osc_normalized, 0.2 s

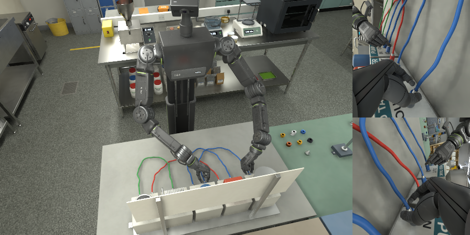R 579 -13 896, 56 0 -83, 0 100 0, 11, tips 14 22 105, 13 55 106, 6 38 54, -8 36 48, -18 35 44. L 580 233 900, 57 12 -82, 0 99 14, 10, tips 14 -24 105, 13 -55 106, 6 -38 55, -8 -35 48, -18 -35 44. Base. Camera 1070 -233 1932, -68 11 -72, 19 98 -3

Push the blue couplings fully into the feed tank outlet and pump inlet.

[0.004, 0.000, -0.003, 0.000, 0.000, 0.000, 0.74, 0.000, 0.000, 0.000, 0.000, -0.005, -0.006, 0.000, -0.007, 0.017, 0.001, 0.002, 0.008, -0.001, -0.008, 0.013, 0.004, 0.000, -0.003, 0.000, 0.000, 0.000, 0.75, -0.008, 0.004, 0.000, 0.000, 0.000, 0.000, 0.000, 0.000, 0.021, 0.000, 0.007, 0.020, -0.001, 0.002, 0.013, 0.000, 0.000, 0.000]
